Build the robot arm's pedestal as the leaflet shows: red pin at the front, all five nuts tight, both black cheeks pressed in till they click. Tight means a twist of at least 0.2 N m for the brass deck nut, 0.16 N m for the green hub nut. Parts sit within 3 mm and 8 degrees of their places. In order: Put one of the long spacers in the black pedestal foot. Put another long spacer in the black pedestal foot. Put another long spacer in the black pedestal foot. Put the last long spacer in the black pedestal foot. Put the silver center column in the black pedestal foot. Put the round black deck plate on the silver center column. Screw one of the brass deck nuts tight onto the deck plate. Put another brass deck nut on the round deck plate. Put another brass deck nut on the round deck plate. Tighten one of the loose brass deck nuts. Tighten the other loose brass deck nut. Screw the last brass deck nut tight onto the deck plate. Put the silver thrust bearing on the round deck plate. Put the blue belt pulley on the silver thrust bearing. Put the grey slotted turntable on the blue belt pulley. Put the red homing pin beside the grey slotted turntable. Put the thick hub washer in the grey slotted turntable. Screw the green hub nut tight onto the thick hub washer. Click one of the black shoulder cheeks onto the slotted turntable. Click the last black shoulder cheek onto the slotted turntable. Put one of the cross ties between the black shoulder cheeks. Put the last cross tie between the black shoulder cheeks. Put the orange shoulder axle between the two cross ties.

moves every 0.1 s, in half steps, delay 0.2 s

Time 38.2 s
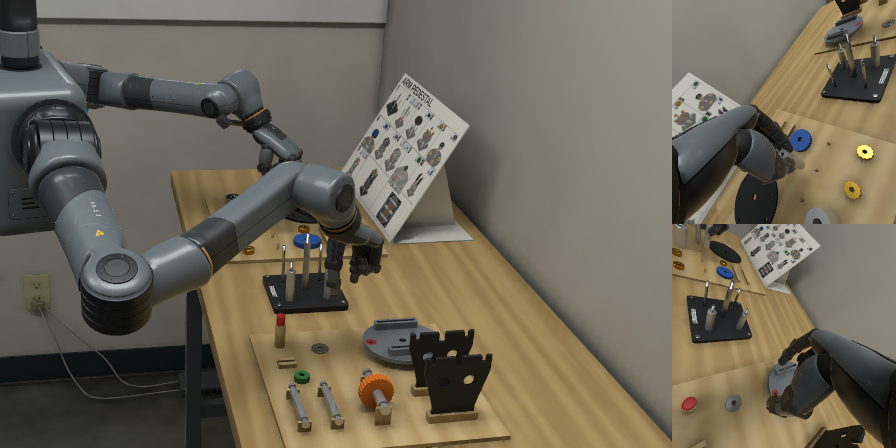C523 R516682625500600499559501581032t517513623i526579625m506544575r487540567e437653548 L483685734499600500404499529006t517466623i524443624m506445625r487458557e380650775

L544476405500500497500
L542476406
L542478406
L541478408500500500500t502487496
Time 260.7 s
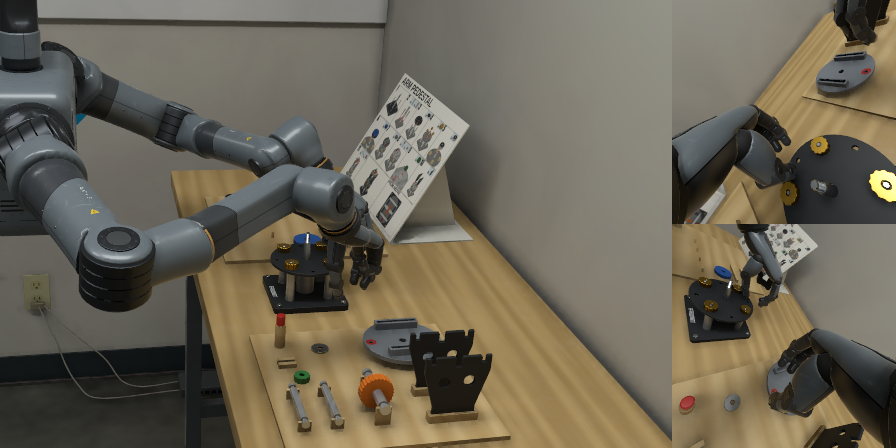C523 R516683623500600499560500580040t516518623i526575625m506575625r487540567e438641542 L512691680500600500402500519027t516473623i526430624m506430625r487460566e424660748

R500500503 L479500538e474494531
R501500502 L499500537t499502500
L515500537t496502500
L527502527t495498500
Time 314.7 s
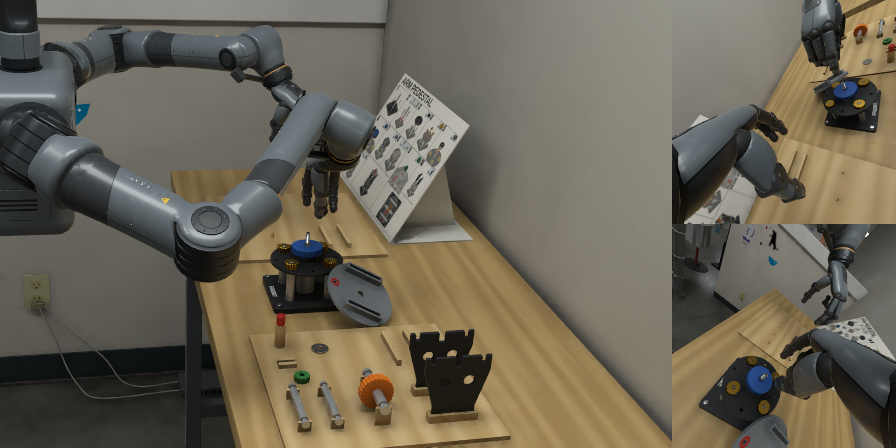C523 R502669670500600504476496597013t517542623i528592625m506551625r487553621e463645575 L489662731499600500410499544075t517499623i528408625m506408624r487460567e388629780

Ri500496500
Ri500496500
Ri500496500
Ri500496500
Ri500496500
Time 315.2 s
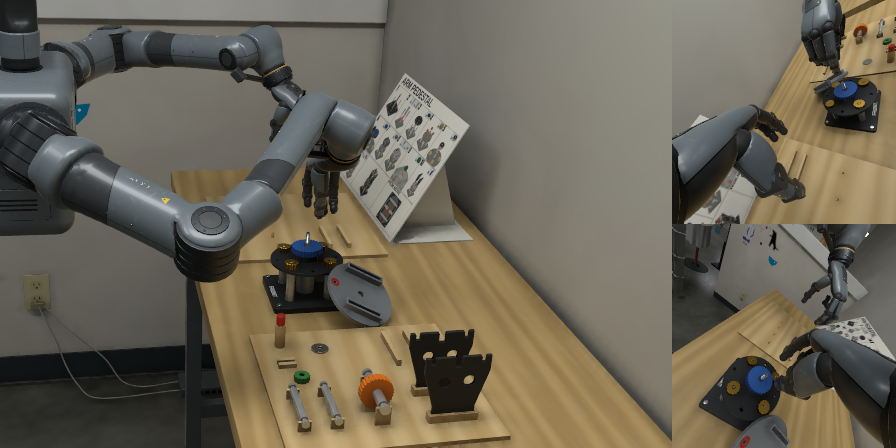C523 R502669670500600504476496597010t517542623i527587625m506551625r487551621e463645575 L489662731499600500410499544075t517499623i528408625m506408624r487460567e388629780

Ri500496500
Ri500496500
Ri500495500
Ri500495500
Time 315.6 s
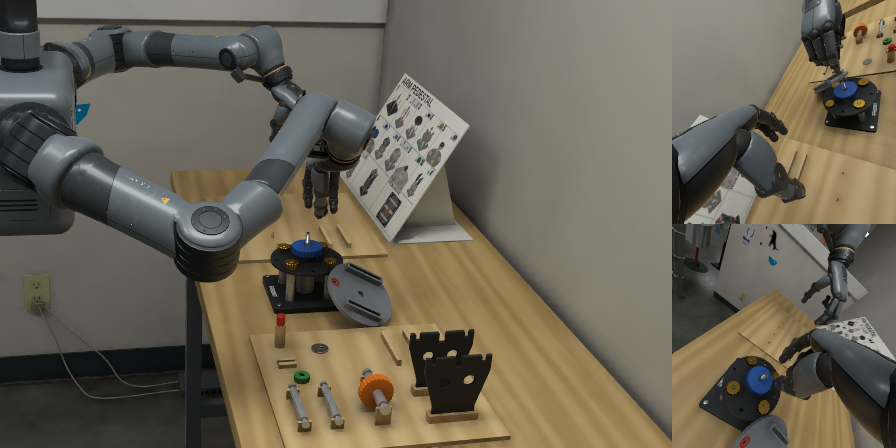C523 R502669670500600504476496597008t517542623i527582625m506551625r487551621e463645575 L489662731499600500410499544075t517499623i528408625m506408624r487460567e388629780

Ri500495500
Ri499495500
Ri499494500
hold
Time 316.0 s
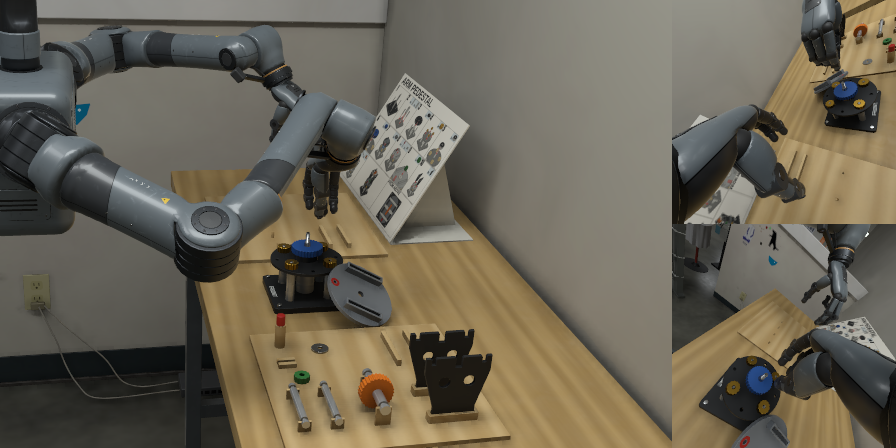C523 R502669670500600504476496597005t517542623i526576625m506551625r487551621e463645575 L489662731499600500410499544075t517499623i528408625m506408624r487460567e388629780

Rt499496502i500501501m500502501
Rt499481503i501514502m500511503r501493493
Rt499470503i502523501m500531504r501484475
Rt501454498i503530497m500543501r500486456
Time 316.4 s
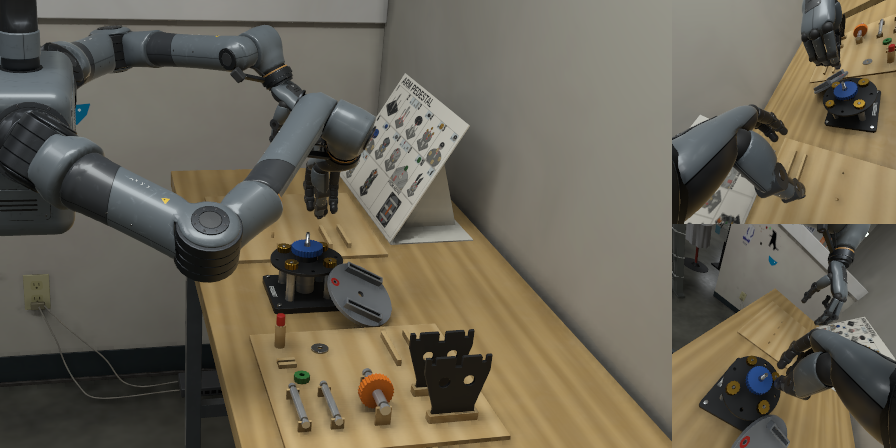C523 R502669670500600504476496597006t517540624i526573626m506552625r487551621e463645575 L489662731499600500410499544075t517499623i528408625m506408624r487460567e388629780

Rm500541498r499497455
Rt501473495i501512497r499504471
Ri500504499m500514497
Ri500502500m500507498r500501497
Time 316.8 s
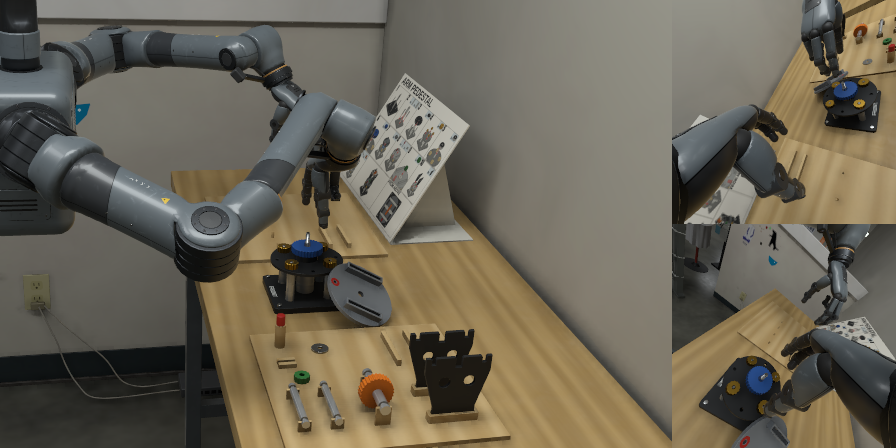C523 R502669670500600504476496597088t517496624i529604624m506597627r487537573e463645575 L489662731499600500410499544075t517499623i528408625m506408624r487460567e388629780

Ri500500501
R503500500t500510501i499490501m500497499
R510502500500500503500t500516502i499488502m500490500
R521504501496500508500t500517501i499489500m500488500
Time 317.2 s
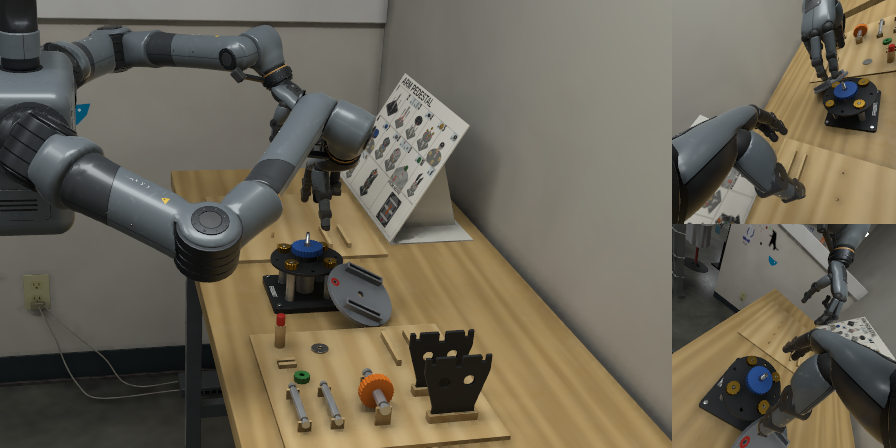C523 R502669670500600504476496597096t517488622i529607623m506606625r487540567e463645575 L489662731499600500410499544075t517499623i528408625m506408624r487460567e388629780

R537508504494502512500t500513500i499490500m500488500
R551510505491502515500t500512500i499489500m500488500
R559514506491502518500i499488500m500488500
R563518505491504520500t500506500i499491500m500488500
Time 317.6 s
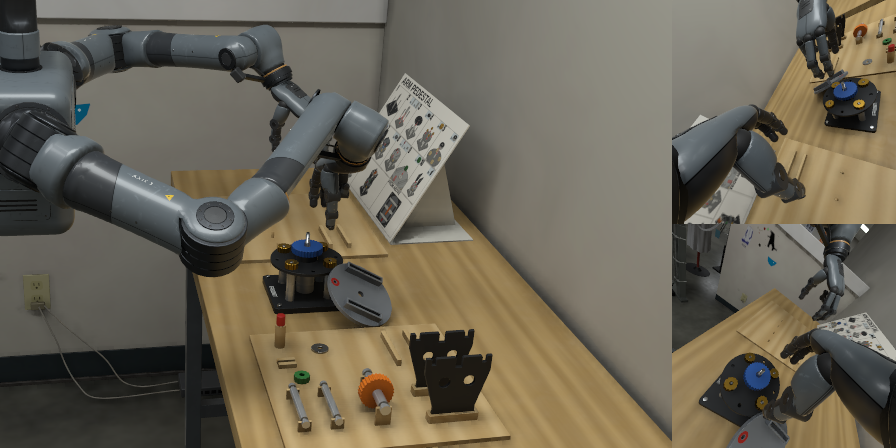C523 R508670670493600501477497597068t517507623i528590625m506593625r487540567e466643582 L489662731499600500410499544075t517499623i528408625m506408624r487460567e388629780

R563524505491504520500t500507500i500501500m500500499
R558530505491502518500t499500500i500499500m500499500
R547538503492502512500t500499500i500498500m500499500
R532544502493502508500t500505499i499493499m500493499r500501498
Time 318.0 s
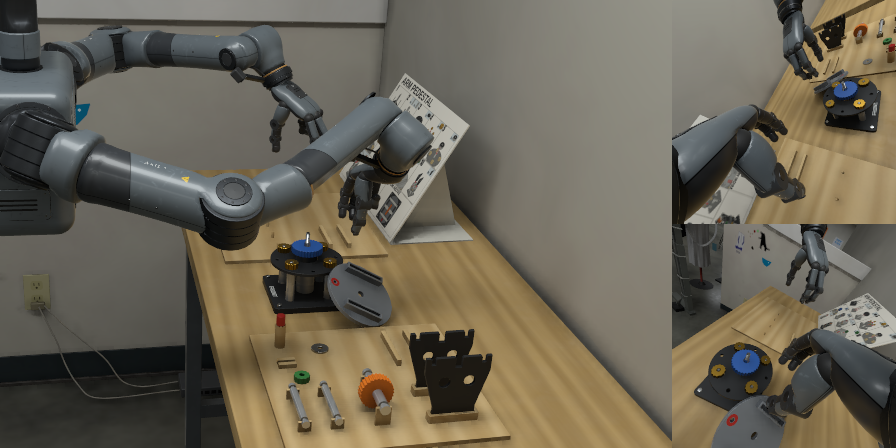C523 R520674670479598496479500598051t517514624i527581625m506582625r487540567e470640595 L489662731499600500410499544075t517499623i528408625m506408624r487460567e388629780

R517544499t500500499i500498500m500497500r500501500
R506542498498500501500t500505500i500498500m500498500
R503540497t500497501i500501501r500500501
R502532499i500501500
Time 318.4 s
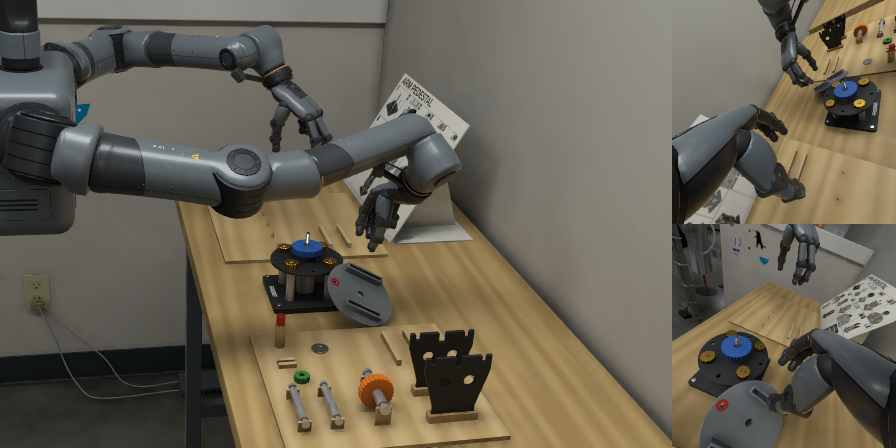C523 R527683670471595492480502598045t517517623i526578625m506579624r487541566e470636613 L489662732499600500410499544075t517499623i528408625m506408624r487460567e388629780

R501524502t500497500i500501500
R501514502
R500504500
hold
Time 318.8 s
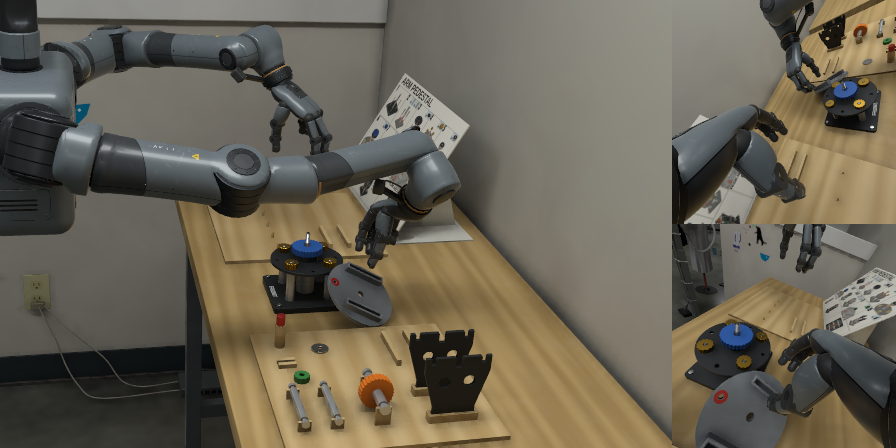C523 R527690670471595492480502598048t517515624i526579625m506579624r487541567e469637616 L489662731499600500410499544075t517499623i528408625m506408624r487460567e388629780

hold
hold
hold
R498504501t500501500i500499500
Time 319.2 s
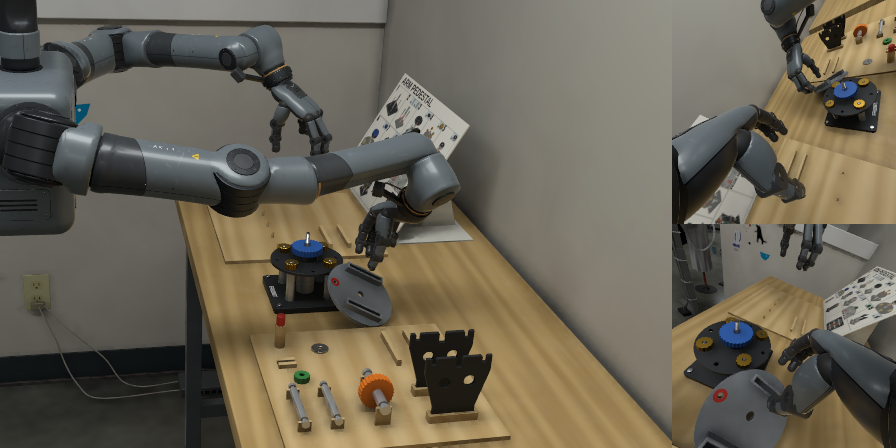C523 R527690670471595492480502598048t517514623i526579625m506579624r487541567e469637616 L489662731499600500410499544075t517499623i528408625m506408624r487460567e388629780

R497508500t500506500i500497500m500498500r500500499
R493514498500502500500t500502500r500499500
R492520496t500505500m500498500
R491524495t501511498i500494499m500494499r500500498
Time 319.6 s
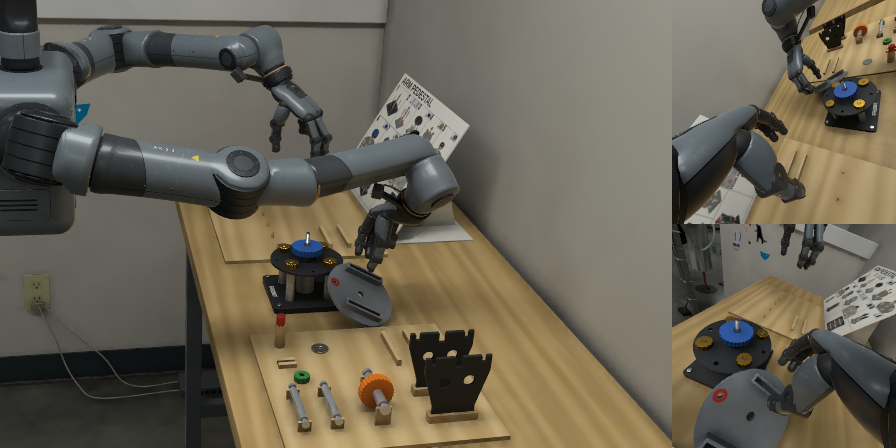C523 R527692670471595492480502598043t517518623i526577625m506578624r487540566e469639614 L489662731499600500410499544075t517499623i528408625m506408624r487460567e388629780

R493522498t500499500i500499500m500499500r500500501
R494516499t500497500i500501500r500500501
R494510499t499493501m500502501
R497506497500502500500
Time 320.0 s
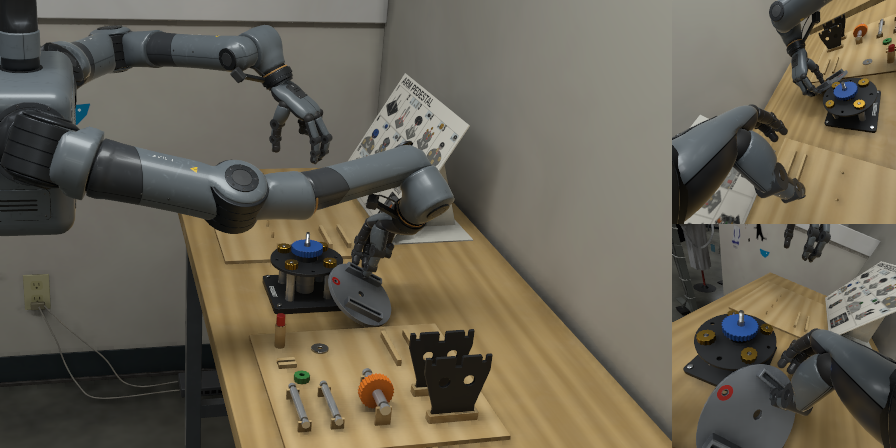C523 R525696670471595492481502598038t517520623i526575625m506575624r487540567e469642611 L489662731499600500410499544075t517499623i528408625m506408624r487460567e388629780

Rt500499500
hold
hold
hold
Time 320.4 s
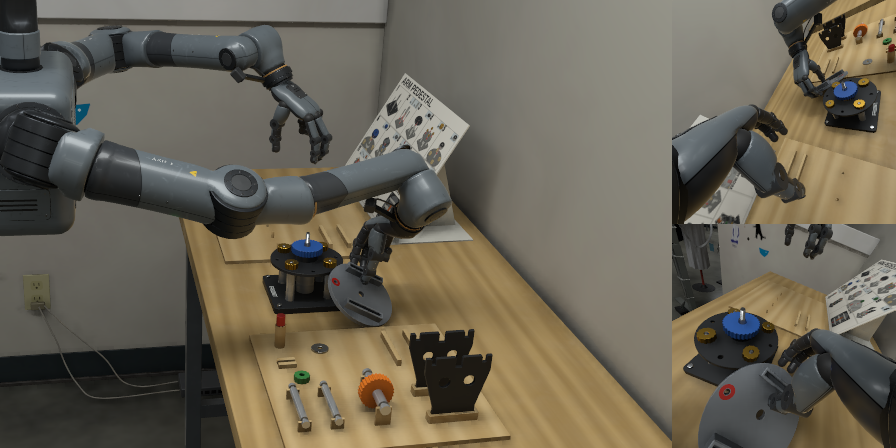C523 R525697669471595492482502598043t517517623i526576625m506576625r487540567e469643610 L489662731499600500410499544075t517499623i528408625m506408624r487460567e388629780

R500500503t500505500i500495500m500495500
hold
R501500502i500495500m500495500
Rt500504500i500495500m500495500
R498500501t500499500i500498500m500495500
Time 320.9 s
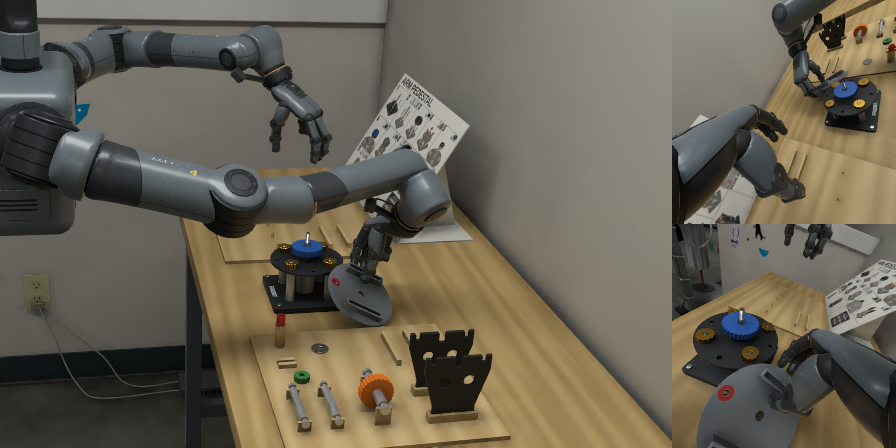C523 R525697670471595492482502598035t517521623i526572625m506572625r487540567e469643611 L489662731499600500410499544075t517499623i528408625m506408624r487460567e388629780

Ri500499500m500499500
Rt500506499i500497499m500498499r500500499
Rt501513498i500495499m500496498r500500497
Rt501517496i499493498m500493497
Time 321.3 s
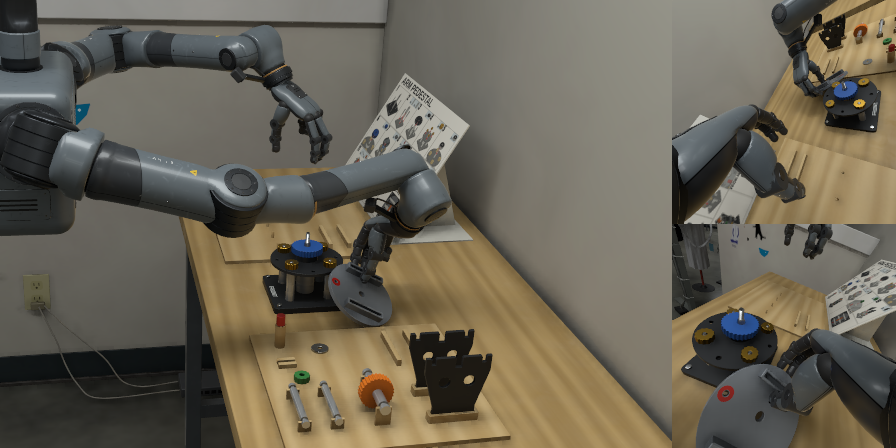C523 R525697670471595492482502598033t517520623i526570625m506570625r487540567e469643611 L489662731499600500410499544075t517499623i528408625m506408624r487460567e388629780

Rr500500497
Rt502515497i499491499m500492498r500500497
Ri499491498r500500497
R500498500r500500497
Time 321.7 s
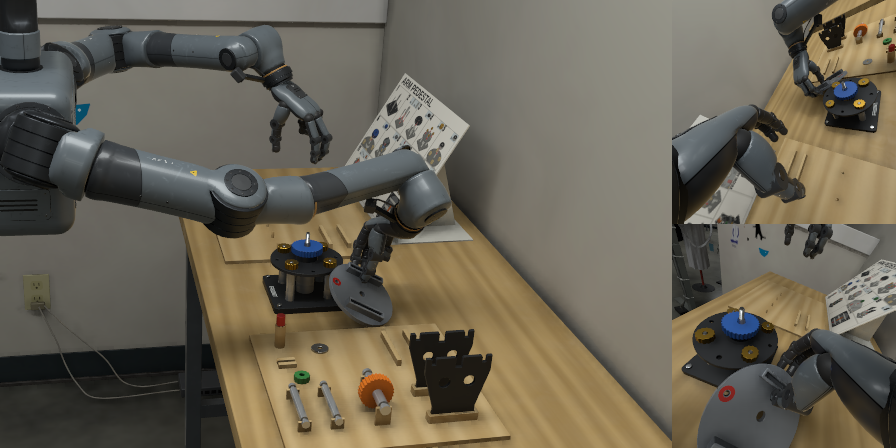C523 R525698670471595492482502598030t516524623i526570625m506569624r487540563e469643611 L489662731499600500410499544075t517499623i528408625m506408624r487460567e388629780

Rr500500497
R500496500
Ri499492498r500501497
R500494500
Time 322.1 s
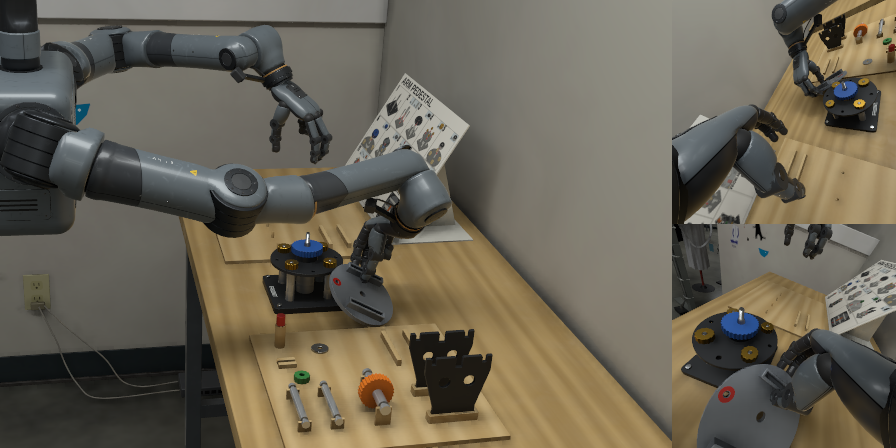C523 R525697670471595492482502598029t516523623i526569625m506569625r487540560e469643611 L489662731499600500410499544075t517499623i528408625m506408624r487460567e388629780

R500492500
R500490500r500501499
R499490498
R499492498500500500500
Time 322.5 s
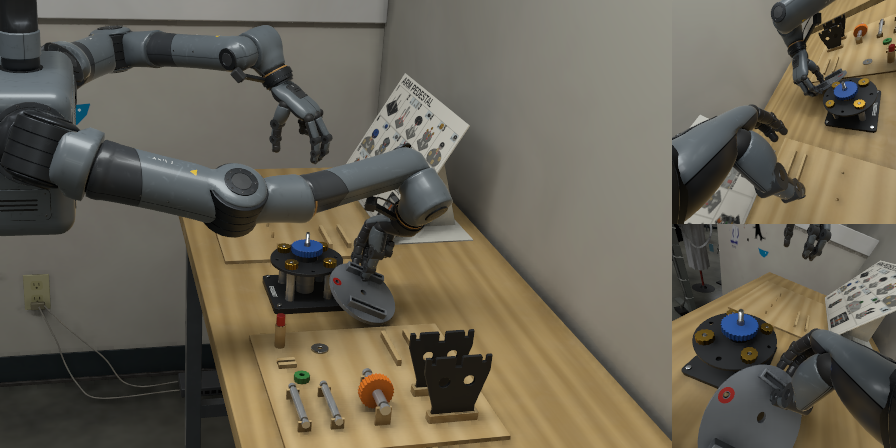C523 R525696670471595492482502598029t517523623i526569624m506569625r487541557e469643610 L489662731499600500410499544075t517499623i528408625m506408624r487460567e388629780

R499492498r500501499
hold
R500496500
hold
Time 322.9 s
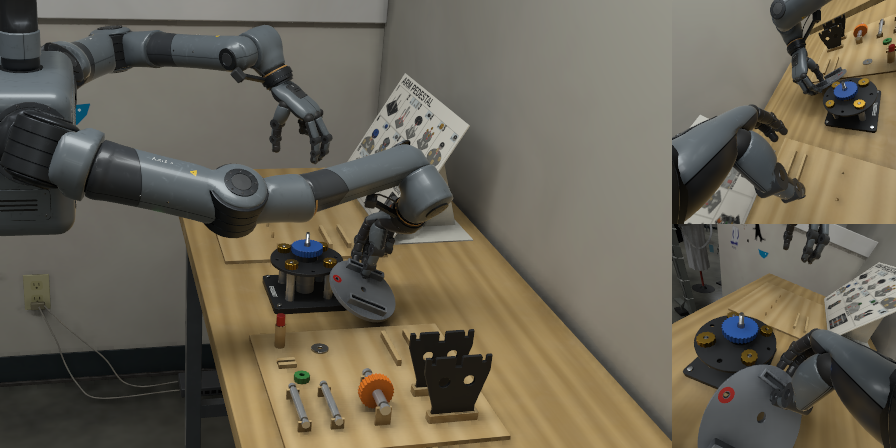C523 R525695670471595493482502598029t517523623i526569624m506569625r486542556e469643609 L489662731499600500410499544075t517499623i528408625m506408624r487460567e388629780

hold
R498498501
hold
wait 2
R499496498499500498500
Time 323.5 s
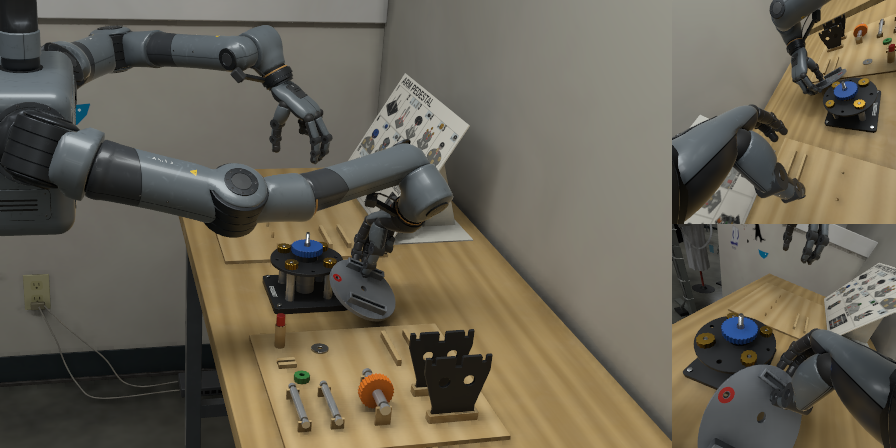C523 R525695670471595493482502598029t517523623i526569624m506569625r486543556e469643610 L489662731499600500410499544075t517499623i528408625m506408624r487460567e388629780

R497492500496498495500e501496486
R496486501495498491500e504496476
R494478502494498487500e503498469
R490474500492496484500e502498465
R488470502489494480500
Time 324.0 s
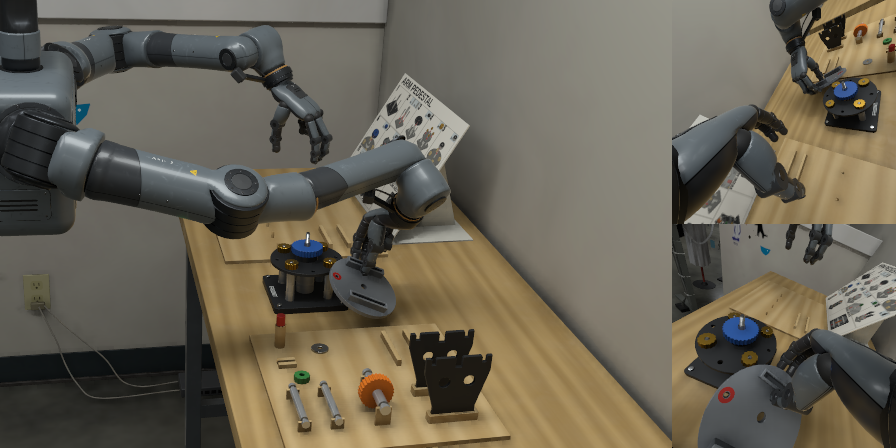C523 R524693670476596490481505598029t517523623i526569624m506569625r486543556e469643605 L489662731499600500410499544075t517499623i528408625m506408624r487460567e388629780

R487466503490494478500
R487464503488494476500
R486466501488494476500
R486466501488496476500
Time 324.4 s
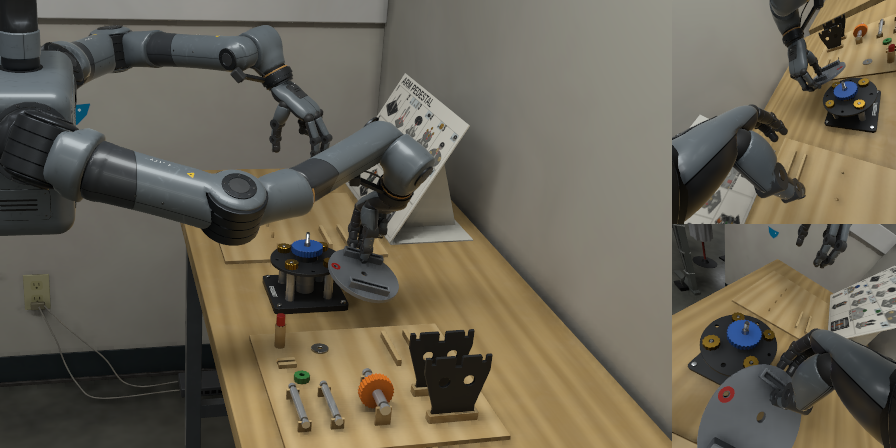C523 R523686670491598482478516596029t517523623i526569624m506569625r486543556e469641597 L489662731499600500410499544075t517499623i528408625m506408624r487460567e388629780

R485466504487496477500
R482470507488494479500
R478478510492496484500
R473482514493498488500
